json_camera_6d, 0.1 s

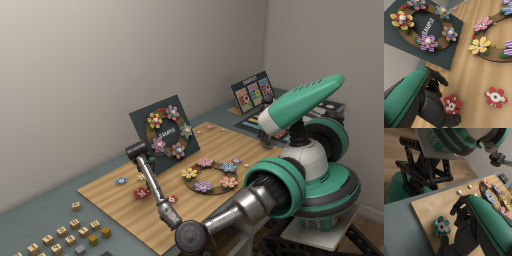R 382 76 1593, 2 90 44, -19 43 -88, 30, tips 15 16 108, 16 78 109, 6 44 73, -10 40 64, -21 39 58. L -162 202 1235, 2 89 45, -3 45 -89, 43, tips 15 -7 125, 15 -87 126, 6 -43 74, -10 -40 66, -22 -40 59. Base. Camera 829, -2 -89 -45
{"right": {"position": [0.382, 0.076, 1.593], "rotation": [0.982, 0.063, -0.177, -0.186, 0.432, -0.882], "gripper": 0.030, "thumb": [0.015, 0.016, 0.108], "index": [0.016, 0.078, 0.109], "middle": [0.006, 0.044, 0.073], "ring": [-0.010, 0.040, 0.064], "little": [-0.021, 0.039, 0.058]}, "left": {"position": [-0.162, 0.202, 1.235], "rotation": [0.999, -0.005, -0.037, -0.030, 0.449, -0.893], "gripper": 0.043, "thumb": [0.015, -0.007, 0.125], "index": [0.015, -0.087, 0.126], "middle": [0.006, -0.043, 0.074], "ring": [-0.010, -0.040, 0.066], "little": [-0.022, -0.040, 0.059]}, "base": [0.000, 0.000, 0.000]}

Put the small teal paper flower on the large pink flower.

{"right": {"position": [0.383, 0.079, 1.594], "rotation": [0.982, 0.063, -0.176, -0.186, 0.431, -0.883], "gripper": 0.030, "thumb": [0.016, 0.016, 0.108], "index": [0.016, 0.077, 0.108], "middle": [0.007, 0.044, 0.073], "ring": [-0.010, 0.041, 0.064], "little": [-0.020, 0.039, 0.058]}, "left": {"position": [-0.162, 0.202, 1.235], "rotation": [0.999, -0.005, -0.037, -0.030, 0.449, -0.893], "gripper": 0.043, "thumb": [0.015, -0.007, 0.125], "index": [0.015, -0.087, 0.126], "middle": [0.006, -0.043, 0.074], "ring": [-0.010, -0.040, 0.066], "little": [-0.021, -0.040, 0.059]}, "base": [0.000, 0.000, 0.000]}
